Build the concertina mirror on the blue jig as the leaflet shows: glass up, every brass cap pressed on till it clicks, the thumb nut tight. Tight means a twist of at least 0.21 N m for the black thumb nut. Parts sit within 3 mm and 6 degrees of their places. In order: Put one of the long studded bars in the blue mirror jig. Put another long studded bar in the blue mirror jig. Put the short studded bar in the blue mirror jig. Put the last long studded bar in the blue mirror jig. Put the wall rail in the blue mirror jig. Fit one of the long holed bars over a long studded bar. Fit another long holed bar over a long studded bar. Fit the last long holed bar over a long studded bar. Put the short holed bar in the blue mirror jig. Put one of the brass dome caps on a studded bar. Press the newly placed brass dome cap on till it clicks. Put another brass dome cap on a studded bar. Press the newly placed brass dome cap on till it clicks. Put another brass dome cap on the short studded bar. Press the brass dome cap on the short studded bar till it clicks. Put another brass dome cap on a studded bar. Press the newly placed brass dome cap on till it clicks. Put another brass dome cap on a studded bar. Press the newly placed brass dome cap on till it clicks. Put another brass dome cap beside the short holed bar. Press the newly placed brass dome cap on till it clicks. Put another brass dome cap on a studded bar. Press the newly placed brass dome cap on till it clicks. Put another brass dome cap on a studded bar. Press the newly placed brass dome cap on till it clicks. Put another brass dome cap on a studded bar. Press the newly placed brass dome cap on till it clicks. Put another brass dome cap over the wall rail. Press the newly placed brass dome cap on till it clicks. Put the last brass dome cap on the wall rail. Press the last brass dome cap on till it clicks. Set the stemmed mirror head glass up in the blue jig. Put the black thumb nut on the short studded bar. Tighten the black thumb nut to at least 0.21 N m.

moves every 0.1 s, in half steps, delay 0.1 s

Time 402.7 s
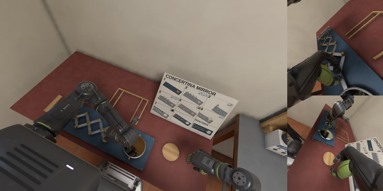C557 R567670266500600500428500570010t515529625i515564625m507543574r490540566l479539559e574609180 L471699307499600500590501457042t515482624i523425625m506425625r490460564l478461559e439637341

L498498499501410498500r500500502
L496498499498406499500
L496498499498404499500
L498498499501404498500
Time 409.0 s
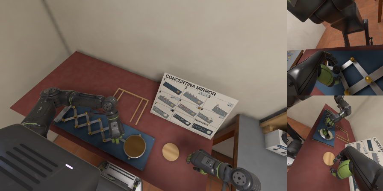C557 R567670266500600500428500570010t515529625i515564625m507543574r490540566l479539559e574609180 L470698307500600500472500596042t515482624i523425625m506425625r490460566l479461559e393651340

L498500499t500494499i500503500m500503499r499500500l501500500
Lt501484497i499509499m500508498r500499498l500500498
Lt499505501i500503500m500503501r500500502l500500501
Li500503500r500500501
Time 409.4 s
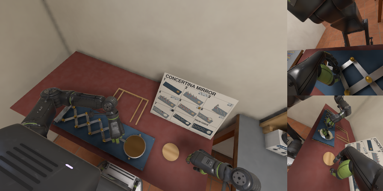C557 R567670266500600500428500570010t515529625i515564625m507543574r490540566l479539559e574609180 L470699307500600500472500596025t516472623i523432625m506431624r490460564l479461558e393651340

Lt499503501i501498501m500498501
Lt501487497i500504499m500504498r500500499l501500499
Lt502473492i499511497m500510496r500500497l501500497
Lt500501500i500504500m500504500r500500501l500500501
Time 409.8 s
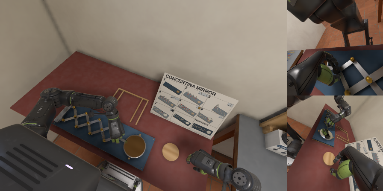C557 R567670266500600500429500570010t515529625i515564625m507543574r490540566l479539559e574609180 L470699307500600501472499596024t515473624i524434625m506433624r490460565l479461559e394651340

Lt500497500i500501500m500500501r500500501l500500501
L497498497t502485496i499507498m500506498r500500499l500499500
Lt503470489i498512496m499511495r500500497l501500497
Lt504468487i498513495m499513494l501500497
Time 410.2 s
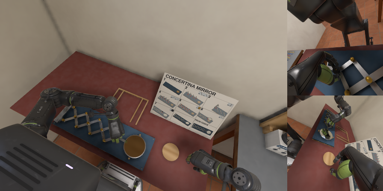C557 R567670266500600500428500570010t515529625i515564625m507543574r490540566l479539559e574609180 L470699307500600500472500596022t515472624i524435625m506435624r490460564l479461558e393651340

Lt504468487i498515495m499513495r500500497l501500498
Lr500500497l500500498
L497498497500508500500l500500498
L497498497500520500500r500500497l500500498
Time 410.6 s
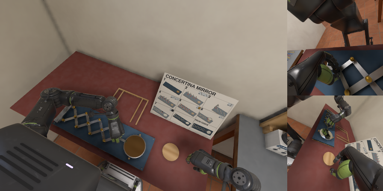C557 R567670266500600500428500570010t515529625i515564625m507543574r490540566l479539559e574609180 L470699307500600500473500596020t514471623i524435625m505435624r490460561l479461555e393651340

L497498497500530500500
L497498497500534500500r500499497l500499498
L497498497500534500500
L497498497500536500500
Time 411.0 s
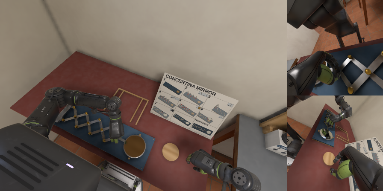C557 R567670266500600500429500570010t515529625i515564625m507543574r490540566l479539559e574609179 L471699307500600500494500600020t515471624i524435625m505436624r490460558l479460553e398651341

L496498499500536500500r499499499l500499499
L496498499500534500500
L497498497500534500500
L497498497500536500500r500499499l500499499
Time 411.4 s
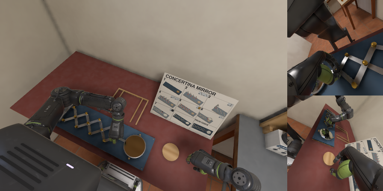C557 R567670266500600500429500570010t515529625i515564625m507543574r490540566l479539559e574609179 L471699307500600500518500598020t516471624i524435625m505436624r490459557l478459552e405651342

L496498499500536500500
L494498498500534500500e533490503
L494498498500534500500
L494498498500534500500
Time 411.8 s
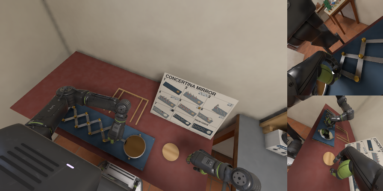C557 R567670266500600500429500570010t515529625i515564625m507543574r490540566l479539559e574609179 L471699307501600500542500591020t516471624i523435625m505437624r490458556l478458551e411650343

L496498499500536500500e535488502
L496498499501536503500e536476506
L494498498501534503500e535466508
L494498498500534500500e533462507
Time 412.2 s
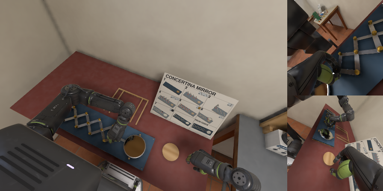C557 R567670266500600500428500570010t515529625i515564625m507543574r490540566l479539559e574609179 L471699307500600500564500577020t517471624i523435625m505437624r490458556l478458551e418647343

L494498498500536500500e534462505
L494498498500536500500t500469487r500499500e535462503
L494498498500534500500
L496498499500534500500e530478498
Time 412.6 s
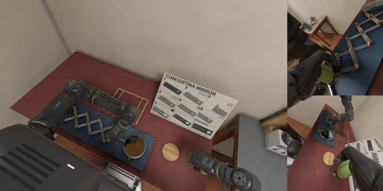C557 R567670266500600500429500570010t515529625i515564625m507543574r490540566l479539559e574609179 L471699307501600500581499559020t518471624i523435625m505437624r490458556l478458551e424639345

L496498499500536500500t498468487m501510496e534464499
L494498500500536500500
L494498500499530502500
L496498501499520502500e518492496
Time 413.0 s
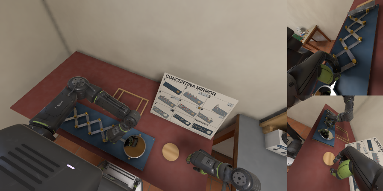C557 R567670266500600500428500570010t515529625i515564625m507543574r490540566l479539559e574610179 L471699307501600500593499538020t518471624i523435625m506437624r490457556l478458551e430633345

L496498501500514500500
L494498500502514501500t497469487
L496498501502514501500
L496498501500512500500
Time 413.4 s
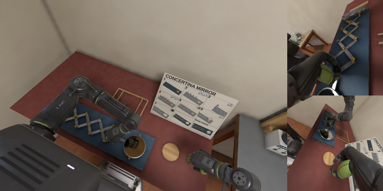C557 R567670266500600500429500570010t515529625i515564625m507543574r490540566l479539559e574610179 L471699306500600500596500528020t518471624i523435625m506437624r490457556l478458551e433632344

L496498501500512500500
L496498501500512500500t496469487
L496498501500512500500
L496498501500514500500
